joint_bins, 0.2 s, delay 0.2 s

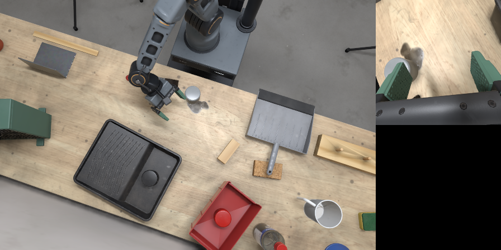R joints 23 10 129 -123 -61 -131, 419 -4 111, 25 69 -68, 94 -34 1, 94. Torso joints 498. Camera 629 126 1173, -15 -5 -99, -32 95 0

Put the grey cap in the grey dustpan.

133 118 144 121 124 117 255 128
